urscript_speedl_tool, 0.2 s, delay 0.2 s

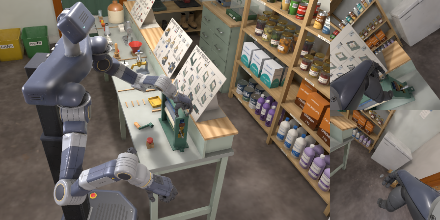R 5 921 679, 0 100 0, 98 0 20, 40, tips 15 20 124, 23 74 125, 6 75 125, -10 40 66, -21 39 59. L 119 993 1264, 0 100 0, -93 0 -38, 36, tips 15 -14 125, 14 -86 125, 7 -44 74, -10 -41 66, -21 -39 59. Base. Camera 1243, 1 61 79, 100 -2 0

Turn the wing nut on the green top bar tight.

speedl(in_tool([0.000, 0.000, 0.000, 0.00, 0.00, 0.00]), a=5) # right
rq_move(149) # right
set_thumb([0.000, 0.000, 0.000]) # right
set_index([0.000, 0.000, 0.000]) # right
set_middle([0.000, 0.000, 0.000]) # right
set_ring([0.000, 0.000, 0.000]) # right
set_little([0.000, 0.000, 0.000]) # right
speedl(in_tool([-0.018, 0.048, 0.000, 0.00, 0.00, 0.00]), a=5) # left
rq_move(167) # left
set_thumb([0.000, 0.000, 0.000]) # left
set_index([0.000, 0.018, -0.002]) # left
set_middle([0.000, 0.000, 0.000]) # left
set_ring([0.000, 0.000, 0.000]) # left
set_little([0.000, 0.000, 0.000]) # left
set_base([0.000, 0.000, 0.00])
